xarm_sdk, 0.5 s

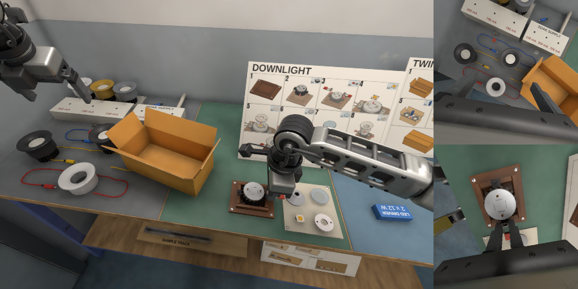R 403 -105 847, 1 0 -100, 100 -4 1, 15. L 474 413 1059, 33 15 -93, 17 -98 -9, 110. Base. Head 6 46. Camera 120 9 1307, 69 7 -72, 11 -99 0
right.set_servo_cartesian([403.2, -105.0, 847.2, 179.6, -0.1, 87.8])
right.set_gripper_position(117)
left.set_servo_cartesian([474.2, 412.6, 1058.8, -174.2, -20.3, 7.9])
left.set_gripper_position(850)
base.move(0.0, 0.0, 0.0)
head.move(6.1, 45.9)

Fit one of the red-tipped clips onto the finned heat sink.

right.set_servo_cartesian([404.0, -106.5, 846.4, 179.7, 0.0, 87.8])
right.set_gripper_position(2)
left.set_servo_cartesian([474.1, 412.7, 1058.9, -174.2, -20.4, 7.9])
head.move(6.0, 45.9)
